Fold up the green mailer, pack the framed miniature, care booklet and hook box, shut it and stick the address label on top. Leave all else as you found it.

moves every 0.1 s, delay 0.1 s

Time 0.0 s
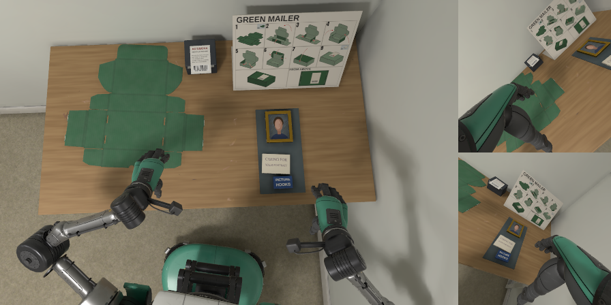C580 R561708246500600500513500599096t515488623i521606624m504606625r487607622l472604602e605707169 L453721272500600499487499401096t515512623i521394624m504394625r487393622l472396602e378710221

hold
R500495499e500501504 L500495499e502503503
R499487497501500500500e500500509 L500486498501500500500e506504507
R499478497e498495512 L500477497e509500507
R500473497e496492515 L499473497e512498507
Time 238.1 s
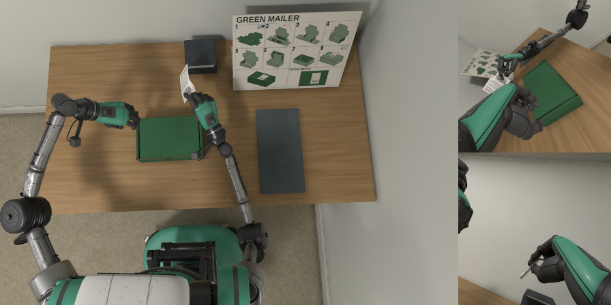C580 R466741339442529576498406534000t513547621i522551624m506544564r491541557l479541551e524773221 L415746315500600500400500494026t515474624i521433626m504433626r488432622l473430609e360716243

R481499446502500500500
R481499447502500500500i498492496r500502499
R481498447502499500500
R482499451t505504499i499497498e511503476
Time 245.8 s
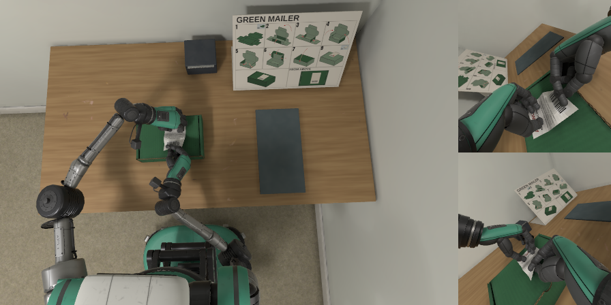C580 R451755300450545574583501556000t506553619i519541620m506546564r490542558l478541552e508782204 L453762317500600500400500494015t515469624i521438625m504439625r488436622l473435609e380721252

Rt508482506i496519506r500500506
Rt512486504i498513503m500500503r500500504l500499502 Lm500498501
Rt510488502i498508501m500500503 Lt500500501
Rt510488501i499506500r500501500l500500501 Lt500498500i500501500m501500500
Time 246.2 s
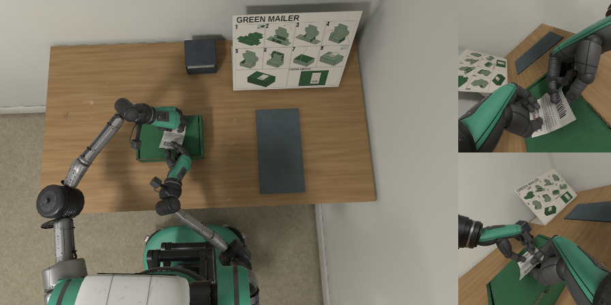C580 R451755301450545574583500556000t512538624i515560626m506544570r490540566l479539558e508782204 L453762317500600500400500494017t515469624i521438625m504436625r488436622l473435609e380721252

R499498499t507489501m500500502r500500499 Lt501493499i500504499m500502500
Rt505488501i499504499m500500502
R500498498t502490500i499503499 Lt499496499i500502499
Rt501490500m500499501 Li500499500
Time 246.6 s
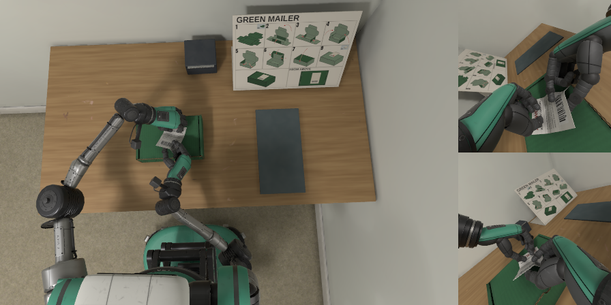C580 R451755301450545574583500556010t519530625i515566626m506544573r490540566l479539559e508782204 L453762317500600500400500494012t517466624i521441625m504438625r488436622l473435609e380721252

R501498497t500490500i500500499 Lt498501500i500498500
R501497495t499490500i501500500 Lt498502501i500500501r500506500l500504500
R503496491t499492500 Lr500508500l500507500
R506495487501501500500t499490500i500505501 Lt498503501i500498501r500499500l500499500
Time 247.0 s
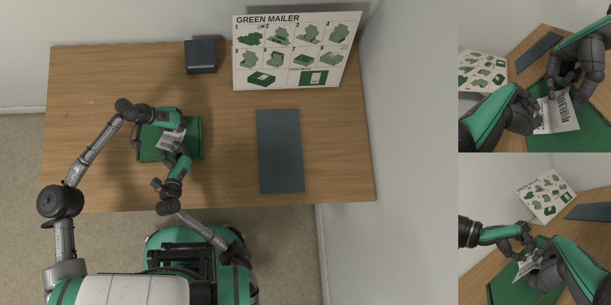C580 R451755300450545574583500556017t518523624i515567625m506543575r490540566l479539559e508782204 L453762317500600500400500494010t517465623i521440625m504439624r488437622l473435609e380721252

R512490485502506498500t499488499i499508500e509499501 Li500497500
R518484487504512496500t499492500i499505500e509497511
R526476493507519493500t500488499i500508499e501495515
R532472498509523492500t500486499i500511500e494495516
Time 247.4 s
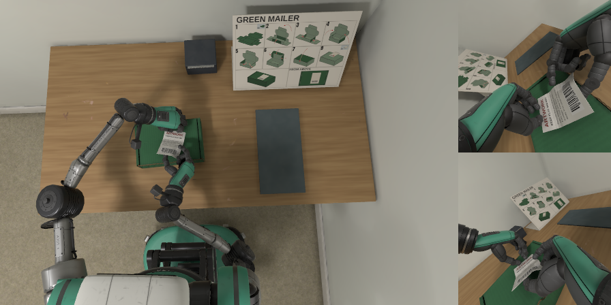C580 R457751295458544579587496548030t516513624i515573626m506543574r490540566l479539559e511781204 L453762317500600500400500494012t516465624i521439625m504438625r488437622l473435609e380721252

R538470501511524492500t500481498i500516500e498495516
R542472503512522492500t500483498i500513500 Lt500502500m500499500
R545472504513521491500t500489499i500507500
R543473505512519492500t501497500
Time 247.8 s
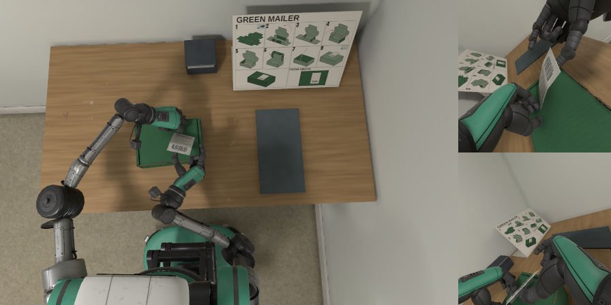C580 R473739295491534594597481517056t516495622i515588626m506543574r490540566l479539559e511780210 L453762317500600500400500494013t515466624i521439625m504438625r488436622l473435609e380721252

R527483503508512495500t501502501
R510494501t501505501 Lt500499500m501500500
R502499500501502500500t500506501 Lt500498500i500501500
R500500501500501500500t499507501 Lm500501500
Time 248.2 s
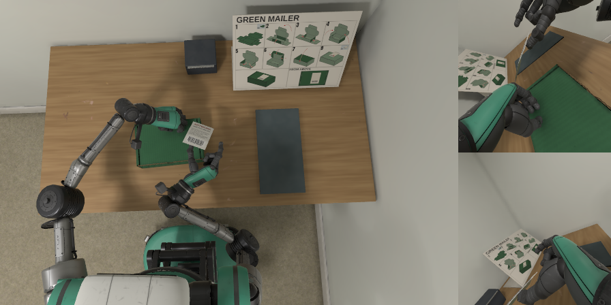C580 R486732296510523597596472497059t517493623i515591626m506543574r490540566l479539559e515778213 L453762317500600500400500494013t515466623i521439625m504438625r488436622l473435609e380721252

Rt499506501
Rt499506501 Lt500499500
Lt500500501i500501500m500499500
Rt499504500 Lt500501500
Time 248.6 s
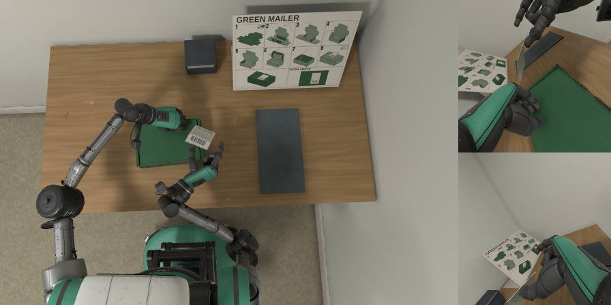C580 R486732296511523597596473496051t516501624i515591626m506543574r490540566l479539559e514778213 L453762317500600500400500494012t515466624i521439625m504439625r488436622l473435609e380721252

Li500499500
Lt500504500r500501500
Lt500504501i500498500
Rt500499500 Lt500505502i500497501m500499501
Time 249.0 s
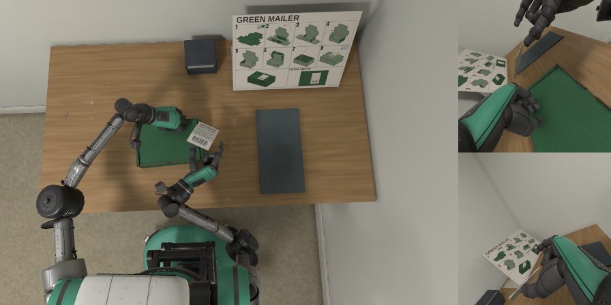C580 R486732296511523597596472496047t515505624i515591626m506543574r490540566l479539559e514778213 L453762317500600500400500494012t515466623i521439625m504438625r488437622l473435609e380721252

hold
Lt500505502r500499500
Rt500499500 Lt500506501
Li500499500
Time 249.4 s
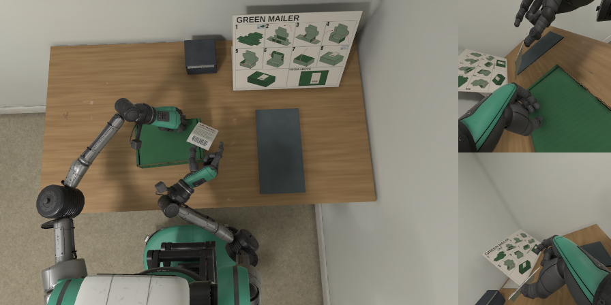C580 R486732296511523597596473496048t515504624i515591626m506543574r490540566l479539559e514778213 L453762317500600500400500494014t515466624i521437626m504438625r488437622l473435609e380721252

Lt499507501
Rt500499500 L498502500
L496492499
R498501501500498500500 L492480497500499500500t500507501
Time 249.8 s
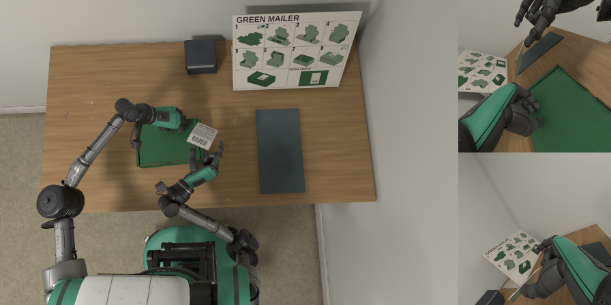C580 R486732296511523597596473496049t515503624i515591626m506543574r490540566l479539559e514778213 L453762317500600500400500494016t515468624i521437625m504438625r488436622l473435609e380721252

R486505503501491498500 L483475491500498500500t501500500i500501500
R474511505502482495500e518500495 L474479486500497500500t501497500
R468515507502478494500e524499495 L468483484500497500500
R467516508502477494500 L469485485499497500500t500497500
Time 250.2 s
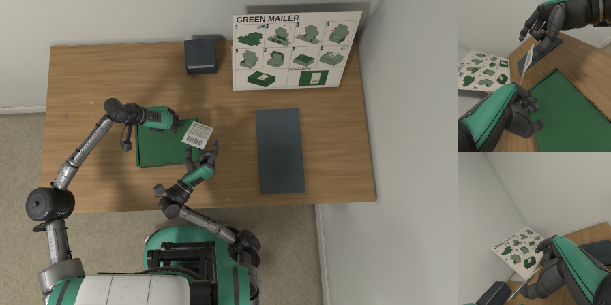C580 R480734298499521598595469508049t515503624i515591626m506543574r490540566l479539559e517778212 L446754314500600500400500492020t515472625i521437625m504437625r488436622l473434609e373718249

R469516507502478495500 L481491490
R473518505503481495500 L493498496
R480520502502486496500
R487522500501491497500
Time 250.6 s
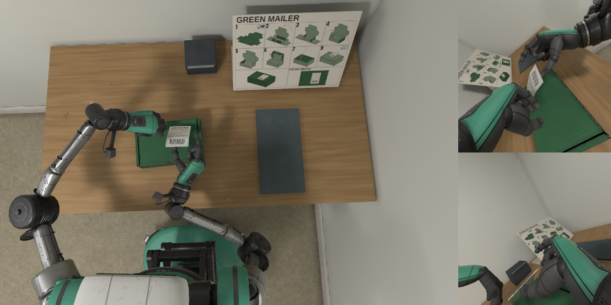C580 R466741300472519594586461534049t515503624i515591626m506543574r490540566l479539559e526778211 L438750310500600500401500489017t515469625i521437625m504437625r488436622l473435609e364718245

R493520496500495497500
R497517494500498496500
R499514494499499495500t500501500
R500513495499499495500
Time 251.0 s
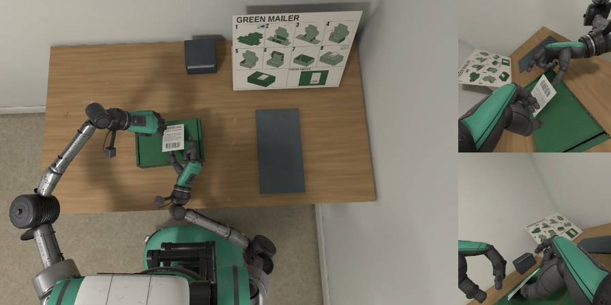C580 R462749299465520591580456541049t515503624i515591626m506543574r490540566l479539559e530778208 L438750310500600499401500489017t515469625i521437625m504437625r488436622l473435609e364718246

R500512496499499495500e508498499
R500510497499499496500
R500506498499499497500
R500502499
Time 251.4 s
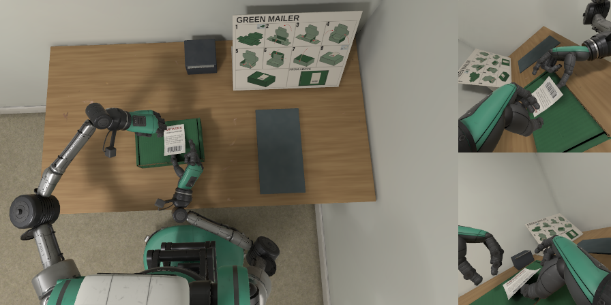C580 R462755298465524591577452542048t515504624i515591626m506543574r490540566l479539559e533777207 L438750310500600499401500489017t515469625i521437625m504437625r488436622l473435609e364718246

hold
hold
Rt501500501 L517508509e515499508
L533517517e531501515
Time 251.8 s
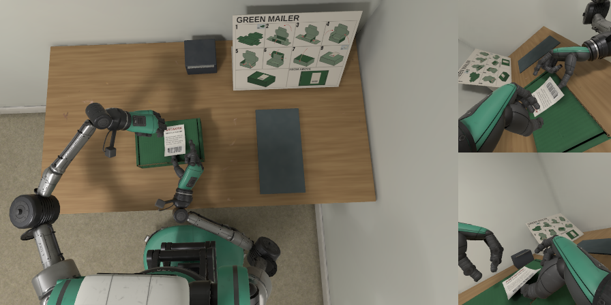C580 R462755297465525590576451543048t515504624i515591626m506543574r490540566l479539559e533777206 L438750310500600499401500489017t515469625i521437625m504437625r488436622l473435609e364718246

Rt501500500 L535522518e533504514
Rt501500500 L527522514
L514520507
Rt501499500 L505517502
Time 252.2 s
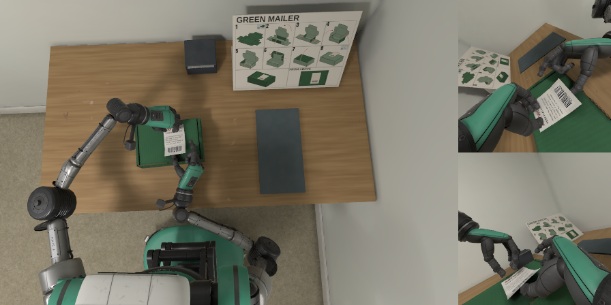C580 R462755298465525590576451543048t516504625i515591626m506543574r490540566l479539559e533777207 L450758316500600499401500489017t515469625i521437625m504437625r488436622l473435609e377719251

hold
L500501500
L501497498t500500499
L501494494
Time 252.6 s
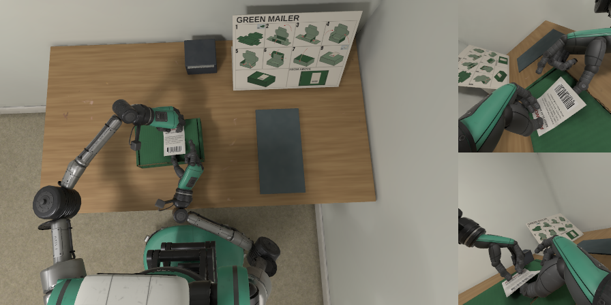C580 R462755297465525590576451543048t516504625i515591626m506543574r490540566l479539559e533777207 L451762317500600500401500489017t515469625i521437625m504437625r488436622l473435609e378721251

Rt501498500 L501494488
L501499485
Rt501499499 L501506489
Rt501499499 L500510496
